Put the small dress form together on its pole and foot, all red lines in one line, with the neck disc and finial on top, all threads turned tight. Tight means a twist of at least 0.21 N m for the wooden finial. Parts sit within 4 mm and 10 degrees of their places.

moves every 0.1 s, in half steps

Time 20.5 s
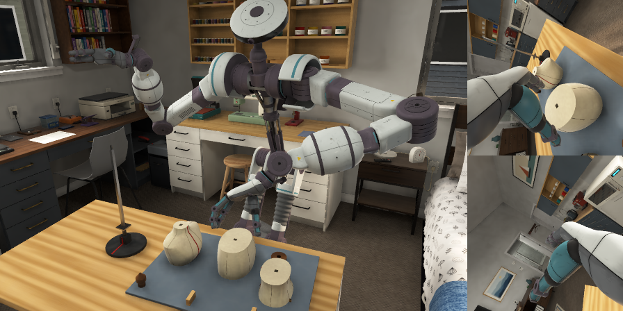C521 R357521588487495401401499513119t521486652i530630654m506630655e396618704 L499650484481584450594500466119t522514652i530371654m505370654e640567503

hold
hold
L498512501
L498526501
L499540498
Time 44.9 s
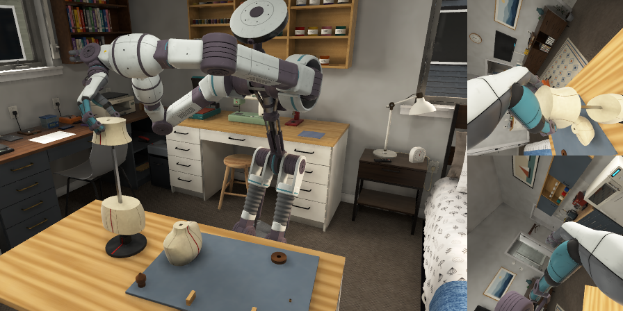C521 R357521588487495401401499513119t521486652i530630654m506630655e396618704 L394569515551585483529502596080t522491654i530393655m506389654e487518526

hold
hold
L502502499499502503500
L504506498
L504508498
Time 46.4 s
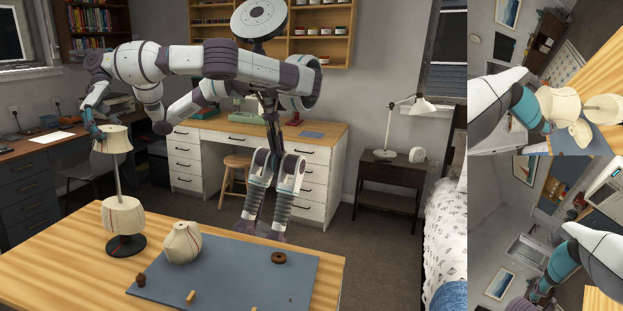C521 R357521588487495401401499513119t521486652i530630654m506630655e396619704 L395575514549585482530503595080t522491654i530393655m506389654e488521523

L500510500
L500510500
L500510500
hold
L500502500
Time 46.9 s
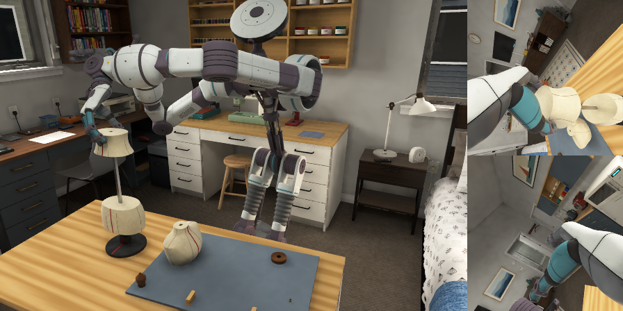C521 R357521588487495401401499513119t521486652i530630654m506630655e396619704 L395578514549585482530503595080t522491654i530393655m506389654e487523523

hold
hold
L500514500
L499532498e497512499
L499554498502500499500e495534494
L499568498e494560487
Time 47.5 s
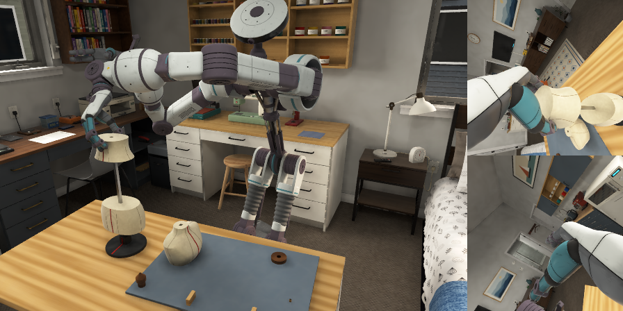C521 R357521588487495401401499513119t521486652i530630654m506630655e396618704 L395584514549585482530502595080t522491654i530393655m506389654e487526522

L498584496
L497584495500498500500
L498584496e495566494
L500588500e497578493
L501586497e498568496
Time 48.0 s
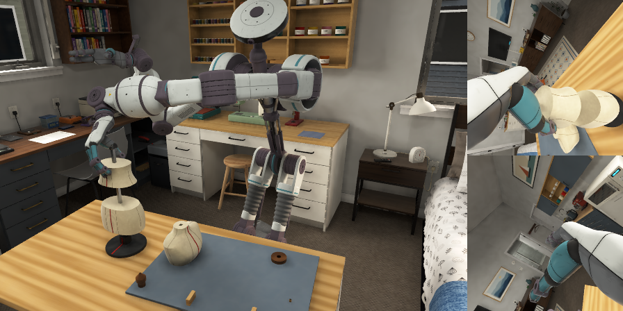C521 R357521588487495401401499513119t521486652i530630654m506630655e396619704 L394608513550585483529502596080t522491654i530393655m506389654e485546520

L501578497500500500500e498552501
L499570498502500499500e499552503
L500558500e500558500
L499538498
L500526500
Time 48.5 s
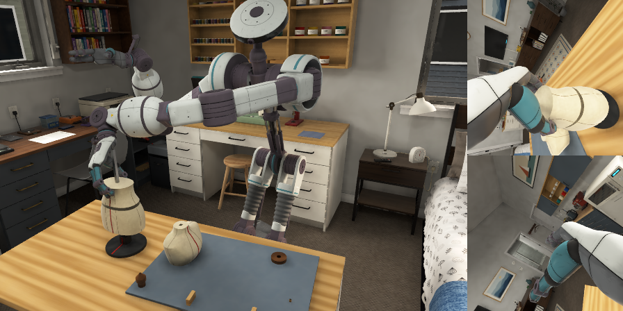C521 R357521588487495401401499513119t521486652i530630654m506630655e396619704 L394625512550585484529500596080t522491654i530393655m506389654e485559520

L500514500
L501508502
hold
L500502500
hold
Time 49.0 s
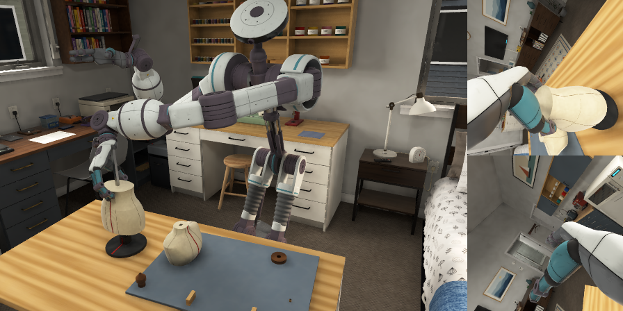C521 R357521588487495401401499513119t521486652i530630654m506630655e396619704 L394627512550585484529501596080t521491654i529393655m506389654e485560520

hold
L499502498
L496502497t500490500i500506500m501504500
Lt500497500i500502500m500501500
Lt501500500i500499500m499500500
Lt500501500m500499500
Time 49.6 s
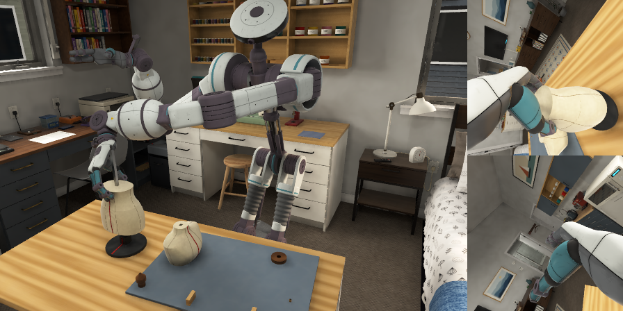C521 R357521588487495401401499513119t521486652i530630654m506630655e396619704 L393627512550585484529501596082t521493653i529392655m505389654e484561521

Li500499500m500499500
Lt500501500i500499500m500499500
Lt501503500i500497500m500497500
Lt501507500i500493500m500494500
Lm500496500
Lt500504500
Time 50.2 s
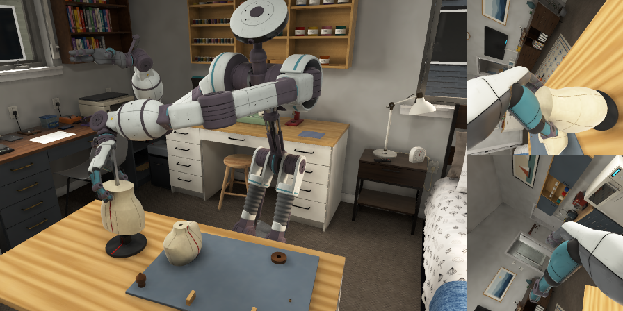C521 R357521588487495401401499513119t521486652i530630654m506630655e396619704 L393627512550585484529501596095t521500653i530384655m505383654e484561521

L498496501t500502500i500498500m500499500
L489480505t500505500i500495500m500496500
L479460508501500502500t500508500i500492500m500493500
L484444508502496508500m500494500
L499440503501492515500i500497500
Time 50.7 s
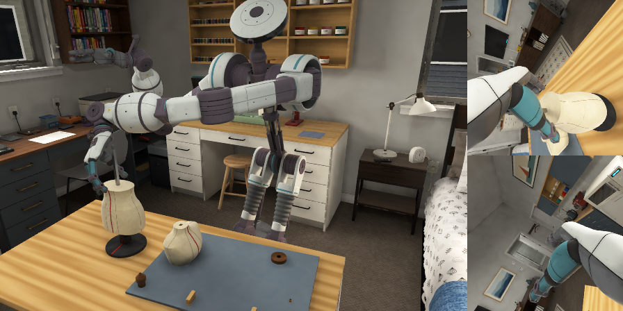C521 R357521588487495401401499513119t521486652i530630654m506630655e396618704 L390618514547587485527501596112t521509653i530376655m505376655e483557522

L537470489502490523500e553482441
L573506476504486531500t500499500i500501500m500502500e587476413
L594530465505484533500t500496500i500505500m500505500e605468405
L599536465505484533500t500493500i500508500m500509500e612486410
L602548468505482533500t500491500i500509500m500510500e621522415
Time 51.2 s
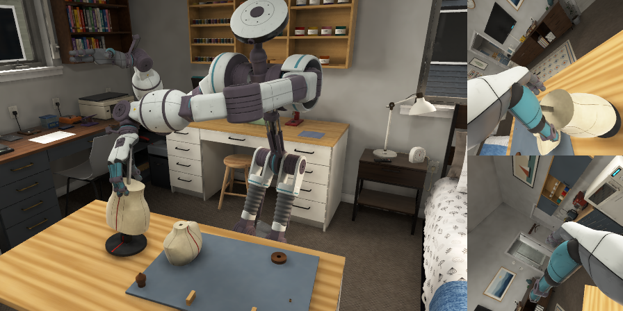C521 R357521588488495401401499513119t521486652i530630654m506630655e396619704 L410621508521597491514506599103t519507653i530383655m505383654e505551502

L602548468506482535500t501500500i500510500m500511500e630538424
L602552464506484535500i500510500m500505500e634544433
L604558463504484536500i500503500m500505500e637548442
L605560465502482537500i500503500e639552452
L601568464501482535500t505489503i500499500m500501500e638554464
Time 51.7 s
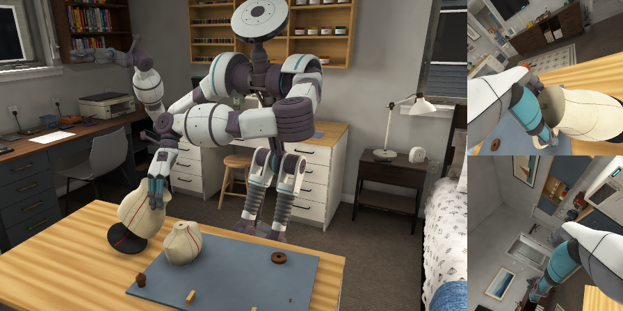C521 R358521588488495401401498512119t521486652i530630654m506630655e397619704 L436632501490599498499502600099t516513651i529393655m506393655e541561486

L587562469501484533500t505485504i500502500m500501500e624550476
L574552473499484530500t505485503i500502500
L558540478497486521500t505487503i500503500e585548497
L540532483498490514500t505488502i500503500m500501500
L520522490497492508500t504490502
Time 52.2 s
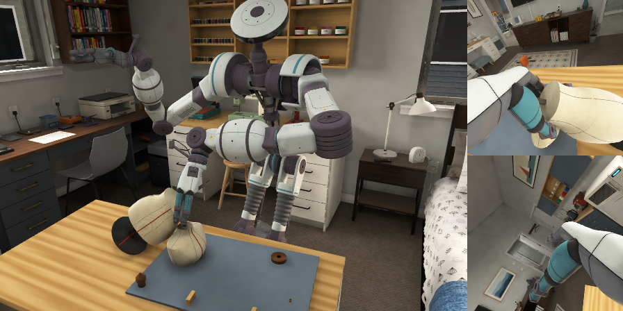C521 R357521588488495401401499513119t521486652i530630654m506630655e396618704 L451641496470595498490499599085t518500654i529396655m506393655e569572483

L506514495t504489501i500504500m500504500
Lt503488501i500504500
Lt503488501i500504499
Lt503489501
L504510494i500504500m500501499
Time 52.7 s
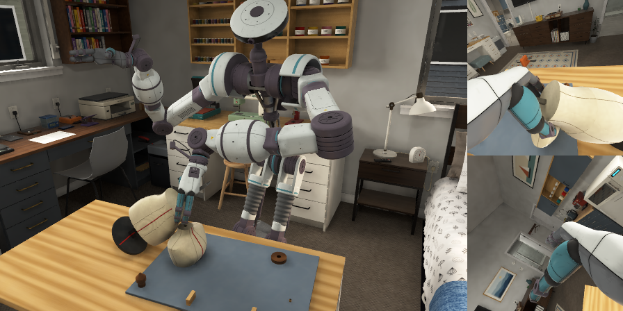C521 R357521588487495401401499513119t521486652i530630654m506630655e396619704 L451641496470595497490499599079t519497653i530398654m506397655e570572483

L513514485
L522520476497496504500
L527522473i500503500
L525518479499498503500t501490501
L515510486t501487500i499509499m500505500
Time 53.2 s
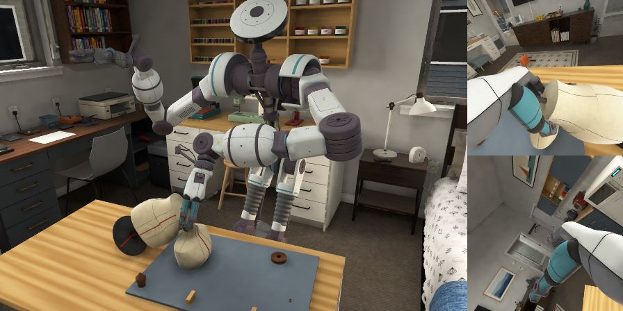C521 R357521588487495401401499513119t521486652i530630654m506630655e396619704 L456644492469595498490499599076t521494654i531397655m506398654e576573483

Li499511499
Lt500490500
Lt499494500i499507499m500500501
L502500499500500500500t499497500i499505499m500498500
hold
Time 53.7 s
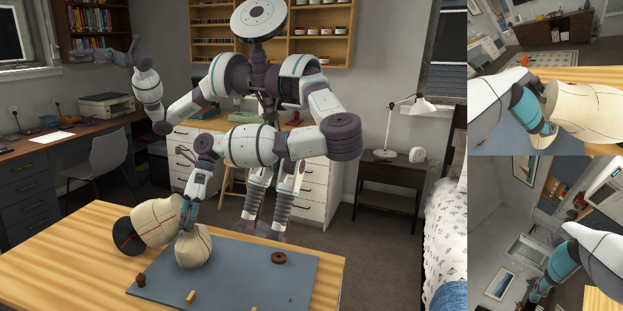C521 R357521588487495401401499513119t521486652i530630654m506630655e396618704 L456644492469595498490499599074t520494653i531398655m506401654e577574483

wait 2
Li499504500
Lt500498500i500502500
Lt500501500i501500500
L502500499i500499500m500499500
Lt500501500
Lt500501500i499499500m500498500
Lt500503500i500498500m500497500
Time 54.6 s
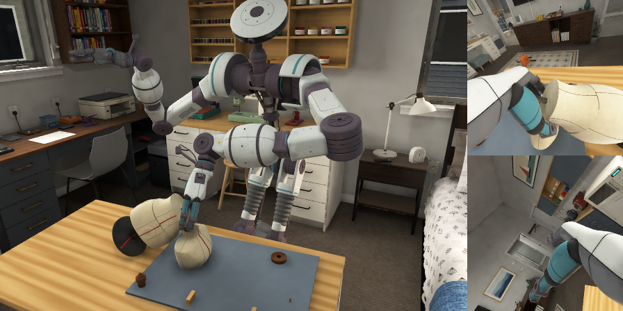C521 R357521588487495401401499513119t521486652i530630654m506630655e396618704 L456644491469595498490499599078t520496653i531396655m506399654e577573483

Lt500506500i500492500m500492500
Lt501508500i500487499m500486500
Lt501509500i499487500m500485501
Lt501509500i499489500m500486501
hold
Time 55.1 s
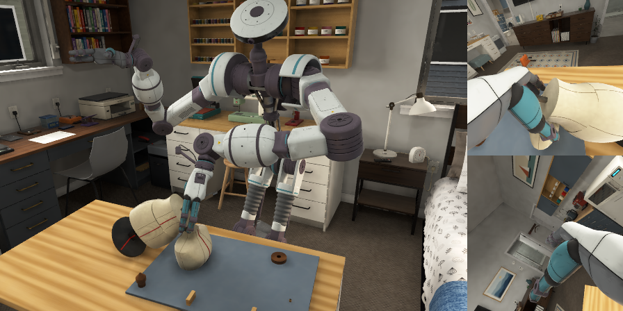C521 R357521588487495401401499513119t521486652i530630654m506630655e396619704 L456644491469595498490499599108t521508653i530379655m505381655e577573483

Lt501501500
L498498501498504501500t500498501
L496496502496510502500
L492492502495518504500t500498500
L488486503494526505500
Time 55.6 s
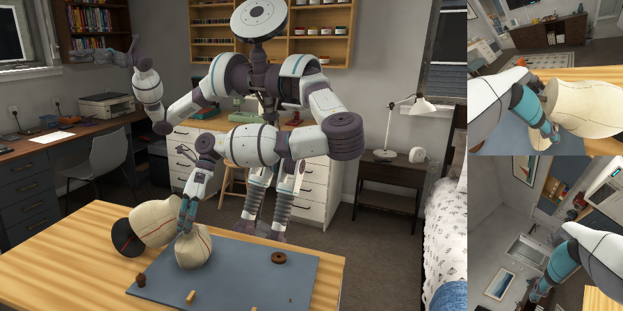C521 R357521588487495401401499513119t521486652i530630654m506630655e396619704 L455643492468595498497501600111t521509653i530377655m505377655e579573483

L484484503495528507500
L484484503496528506500e524484499
L487486504496526506500e523482498
L488486503495522504500
L493494503497518504500
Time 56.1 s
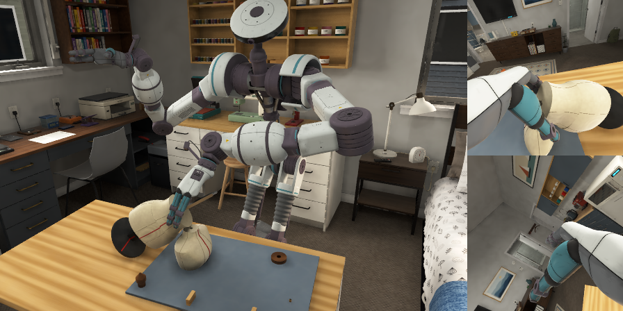C521 R357521588487495401401499513119t521486652i530630654m506630655e396619704 L451640493464593502521507597109t521507653i530377655m506377655e584570483

L494490501499512503500
L498498501501506502500
hold
L500500500
hold
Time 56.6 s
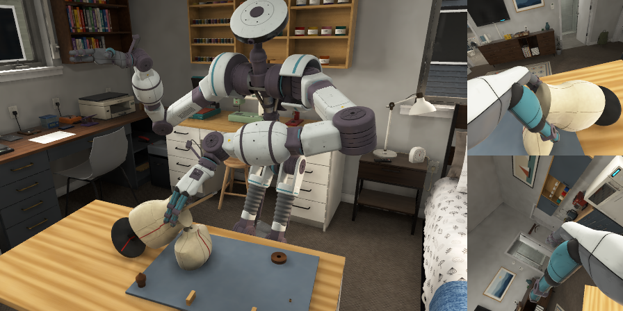C521 R357521588487495401401499513119t521486652i530630654m506630655e396619704 L450638493463593503527507596110t521507653i530377655m506377655e586569483

Lt500498500i500501500
L497502499504496500500
L496502495510492497500t500492502i500504501m500502500
L495500494512490497500t500499500i500502500
L497500495510492497500t500497500m500500499
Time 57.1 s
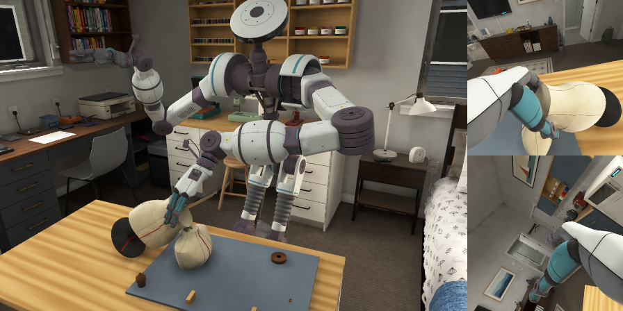C521 R357521588487495401401499513119t521486652i530630654m506630655e396619704 L449638493464593507522501597102t521502654i530380655m506379655e585569483

L499500498508494498500t500491501i500505501m500502500
L500500500504498498500t500502500i500500499m500501500
Lt500504499i500499499
L500500500i500497499m500501500
Lt500498499i500502500m500504500
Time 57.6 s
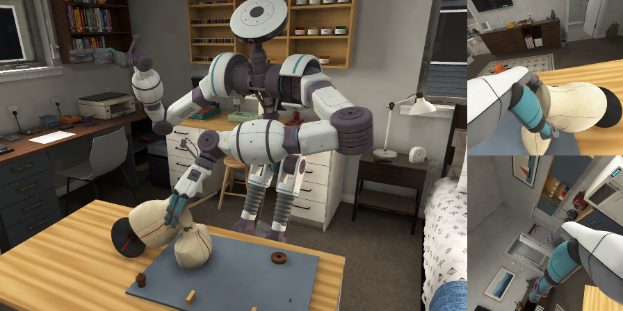C521 R357521588487495401401499513119t521486652i530630654m506630655e396619704 L449639493465593509520498598103t521503653i530380654m506380655e584569483

Lt500496500i500506500m500505500
Lt500495500m500505500
Lt500495500i500506500m500505500
Lt500495500i500506500m500505500
Lt500495500i500506500m500505500
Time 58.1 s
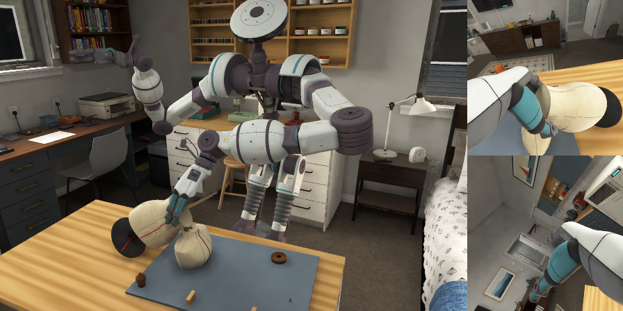C521 R357521588487495401401499513119t521486652i530630654m506630655e396619704 L449638493465593509520498598087t521496653i530389654m506388655e584569483

Lt500495500i500506500m500505500
Lt500495500i500501500m500505500
Lt500499500i500502500m500501500
Lt500490500i500507500m500503499
Lt501482500i500513500m500505499
Lt501478499i500515500m500507499
hold
Lt501478498i500516499m500509499
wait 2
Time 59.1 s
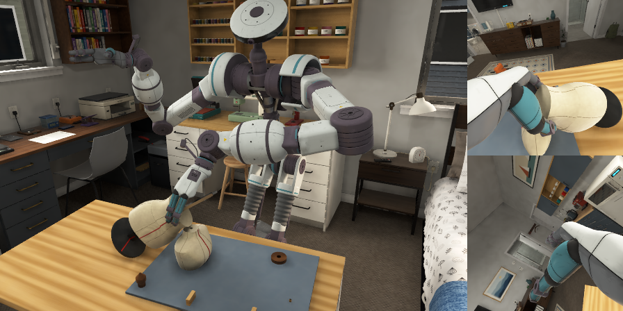C521 R357521588487495401401499513119t521486652i530630654m506630655e396619704 L449639493464593509520498598078t522492653i530394654m506392654e584569483

L492494502498500496500
L482486504497500490500
L470478503496504487500e449472496
L461476501494508483500
L453472503493510477500
